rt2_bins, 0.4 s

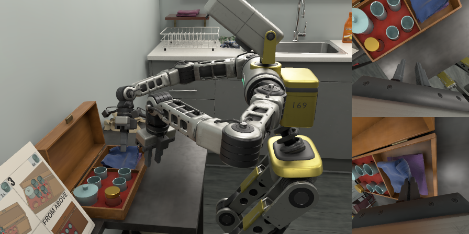R 548 53 833, 0 42 -91, 1 -91 -42, 3. L 390 272 913, 19 -19 -96, -71 -71 0, 26. Base. Camera 178 1212 1452, 13 -91 -38, -99 -13 -3

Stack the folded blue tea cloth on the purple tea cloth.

0 128 126 125 134 128 128 255 128 128 128 128 128 128 194 128 128 128
